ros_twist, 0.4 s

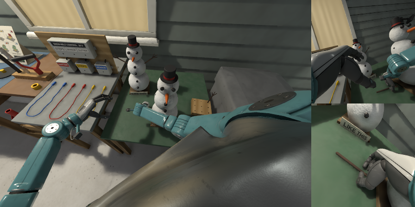R 523 -206 -1, 5 4 -100, 62 -78 0, 8, tips 17 30 107, 18 64 108, 6 43 74. L 511 2 239, -1 -76 -65, -58 53 -62, 85, tips 15 3 125, 21 -97 125, 4 -96 125. Base. Head -33 54. Camera 113 -40 702, 49 -32 -81, -55 -84 0

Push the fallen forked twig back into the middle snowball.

right_twist: {linear: {x: 0.000, y: 0.000, z: -0.003}, angular: {x: 0.00, y: 0.00, z: 0.00}}
right_gripper: {position: 0.008}
right_thumb: {thumb_x: 0.000, thumb_y: 0.000, thumb_z: 0.000}
right_index: {index_x: 0.000, index_y: 0.000, index_z: 0.000}
right_middle: {middle_x: 0.000, middle_y: 0.000, middle_z: 0.000}
left_twist: {linear: {x: 0.000, y: 0.000, z: 0.000}, angular: {x: 0.00, y: 0.00, z: 0.00}}
left_gripper: {position: 0.085}
left_thumb: {thumb_x: 0.000, thumb_y: 0.000, thumb_z: 0.000}
left_index: {index_x: 0.000, index_y: 0.000, index_z: 0.000}
left_middle: {middle_x: 0.000, middle_y: 0.000, middle_z: 0.000}
cmd_vel: {linear: {x: 0.000, y: 0.000}, angular: {z: 0.000}}
head: {pan: 0.00, tilt: 0.00}
